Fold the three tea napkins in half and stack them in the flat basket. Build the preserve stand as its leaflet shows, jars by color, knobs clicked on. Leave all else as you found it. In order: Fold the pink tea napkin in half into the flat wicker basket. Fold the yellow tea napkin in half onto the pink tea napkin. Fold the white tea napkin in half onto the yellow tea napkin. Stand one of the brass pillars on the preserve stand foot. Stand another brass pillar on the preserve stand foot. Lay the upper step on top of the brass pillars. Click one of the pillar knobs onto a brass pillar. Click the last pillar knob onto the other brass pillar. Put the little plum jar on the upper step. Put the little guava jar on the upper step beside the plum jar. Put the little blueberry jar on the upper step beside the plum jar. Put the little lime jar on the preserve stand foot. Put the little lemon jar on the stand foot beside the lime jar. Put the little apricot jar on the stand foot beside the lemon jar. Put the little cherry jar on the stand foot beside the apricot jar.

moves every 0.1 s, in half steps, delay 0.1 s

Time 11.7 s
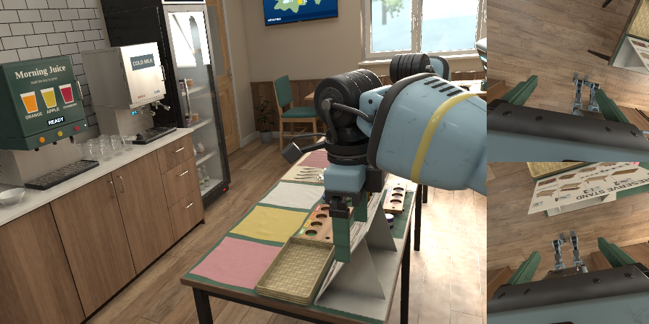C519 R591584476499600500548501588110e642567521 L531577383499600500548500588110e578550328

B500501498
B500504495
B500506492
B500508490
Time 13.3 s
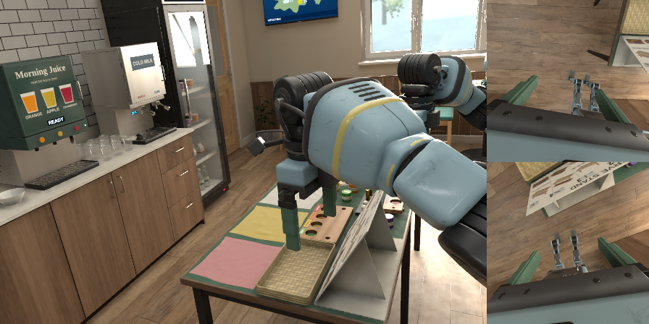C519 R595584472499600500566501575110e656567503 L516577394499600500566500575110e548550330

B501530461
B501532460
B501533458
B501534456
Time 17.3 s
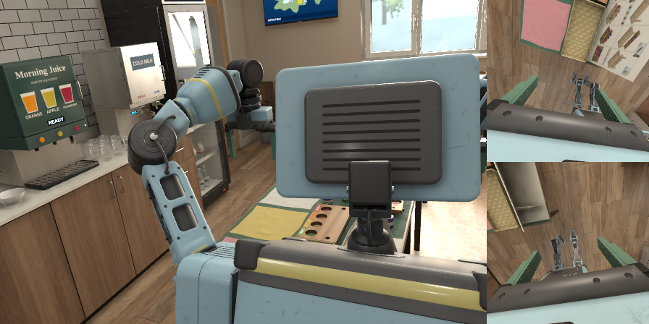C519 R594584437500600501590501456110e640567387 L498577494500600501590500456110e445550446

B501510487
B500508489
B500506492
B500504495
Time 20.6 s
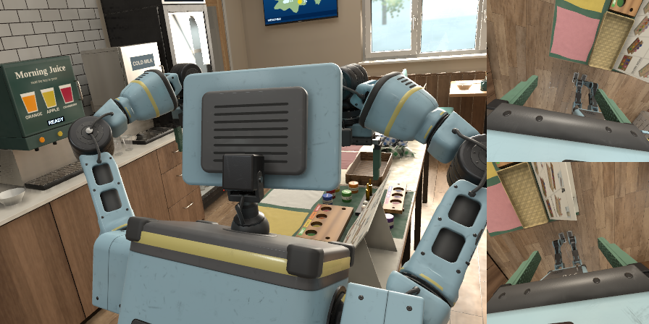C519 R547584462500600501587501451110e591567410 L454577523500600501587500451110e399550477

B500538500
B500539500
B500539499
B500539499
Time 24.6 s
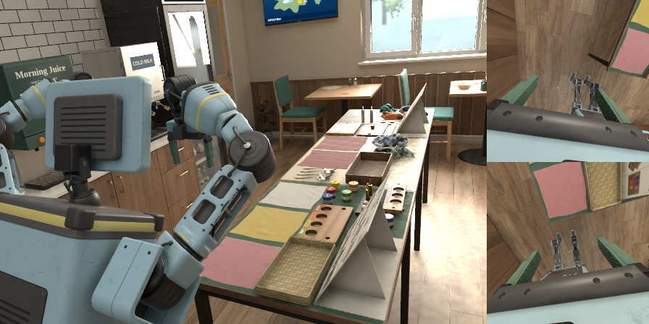C519 R453584513500600501585501448110e495567460 L363577578500600501585500448110e306550534

B501515479
B501517476
B501519473
B501520471
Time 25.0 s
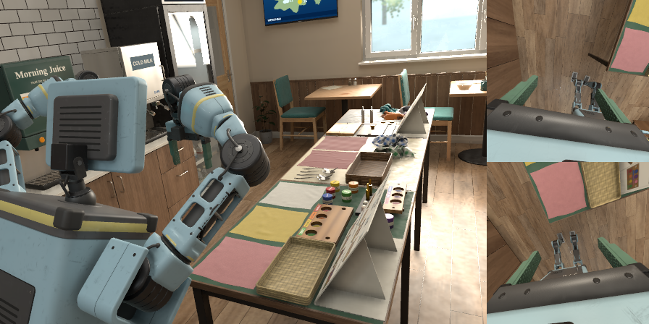C519 R453584511500600501581501442110e491567455 L367577583500600501581500442110e307550543

B501523468
B502525465
B502526462
B502528460
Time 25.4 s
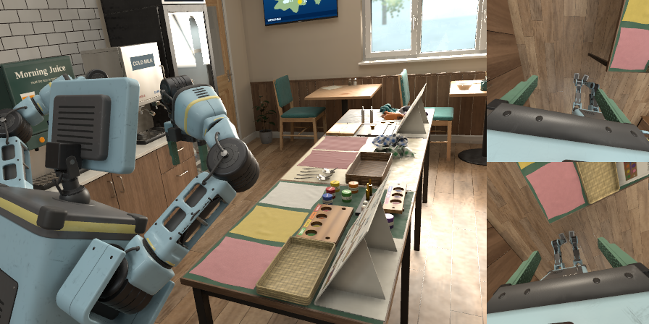C519 R451584509500600501575501433110e483567449 L374577589500600501575500433110e310550556

B502530459
B502531456
B503533454
B503534452
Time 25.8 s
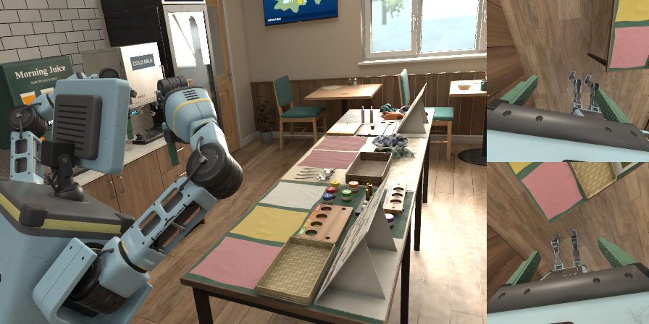C519 R449584507500600501565501424110e473567443 L383577596500600501565500424110e315550572

B503535451
B503536450
B503537448
B503537446
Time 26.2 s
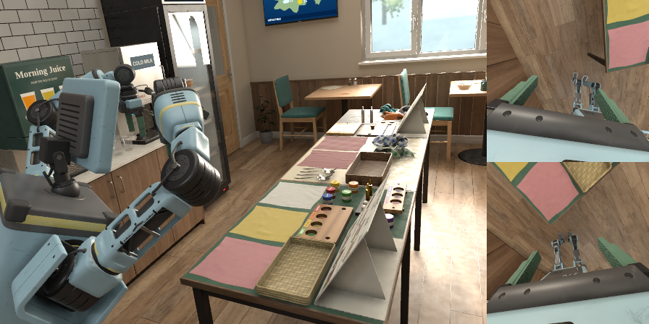C519 R446584504500600501552501415110e460567438 L395577603500600501552500415110e324550590

B503538446
B503539446
B504539445
B504539444
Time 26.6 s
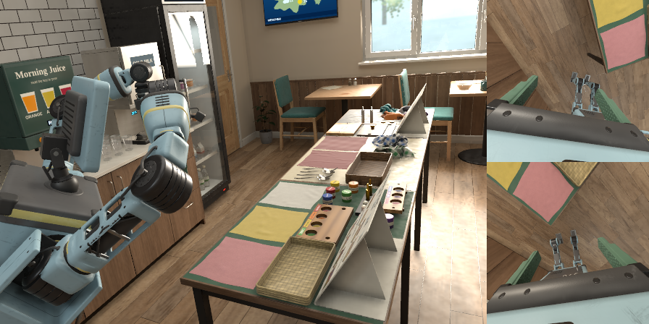C519 R443584502500600501537501407110e445567434 L409577608500600500537500407110e337550607

B503539444
B503539444
B504540444
B504540445
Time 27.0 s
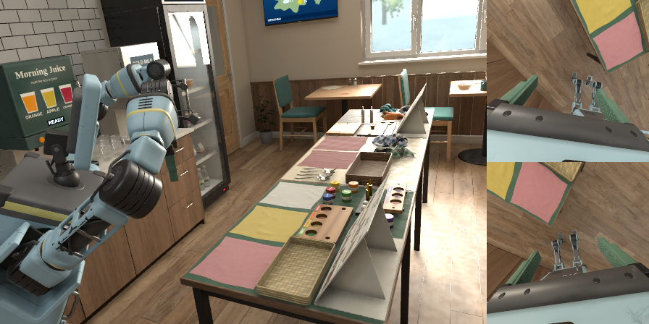C519 R439584500500600501521501402110e429567433 L424577610500600500521500402110e353550622

B503539446
B503538446
B503537447
B503536448
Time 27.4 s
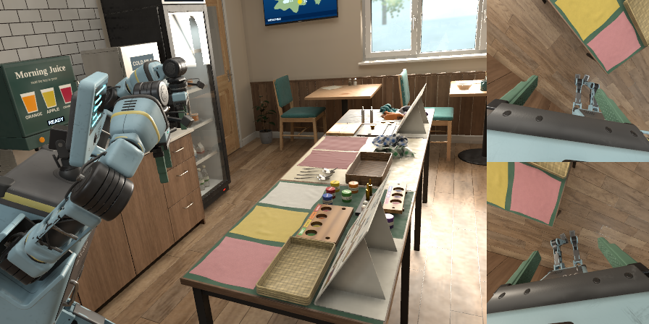C519 R435584499500600501504501400110e414567435 L439577611501600500504500400110e371550634

B503536450
B503535451
B503534452
B502532455
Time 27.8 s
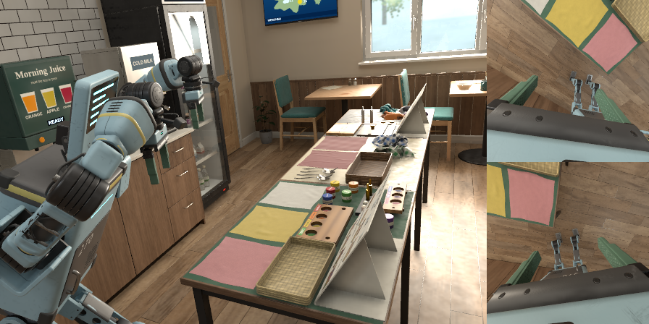C519 R432584500500600501489501401110e401567439 L453577609501600500489500401110e388550642

B502530457
B502529458
B502528460
B502526463
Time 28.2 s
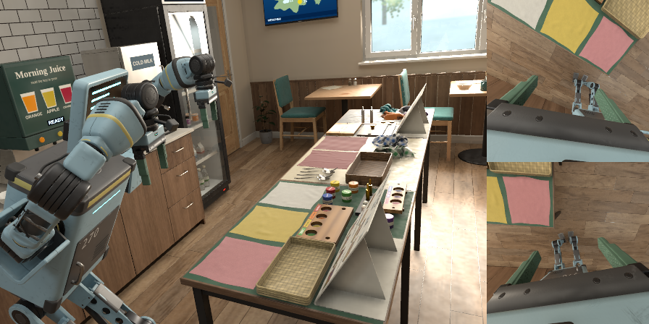C519 R428584499500600501476501403110e390567443 L463577605501600500476500403110e404550646

B502524466
B502523468
B501521471
B501519474
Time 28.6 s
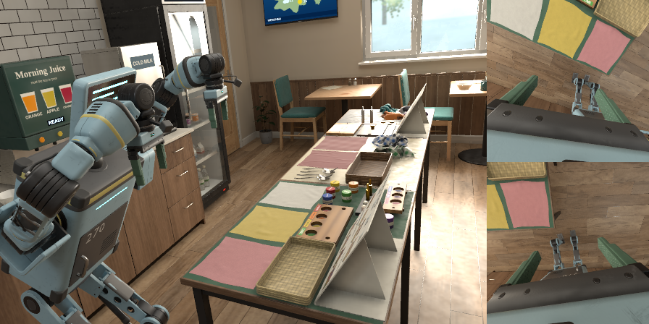C519 R426584500500600501467501406110e383567448 L472577601501600500466500406110e416550648

B501516477
B501514480
B500512483
B500510486
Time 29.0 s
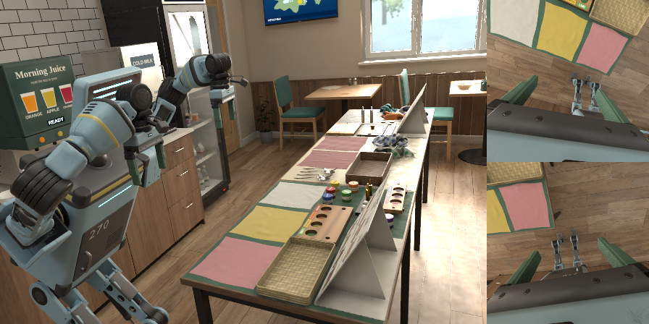C519 R425584500500600500461501408110e378567451 L476577599501600500461500408110e424550649

B500508489
B501506492
B501503495
B501502498
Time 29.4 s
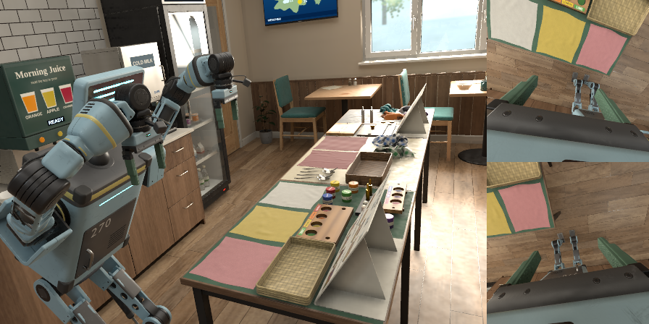C519 R424584501500600500458501409110e376567452 L479577598501600500458500409110e428550649

B502504500
B506510500
B511517500
B515523500
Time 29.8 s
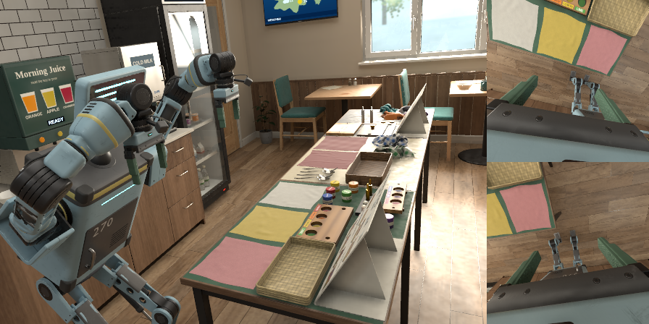C519 R427584503501600501458501409110e380567455 L482577600501600500458500409110e432550652

B518527500
B520531500
B522533500
B523534499
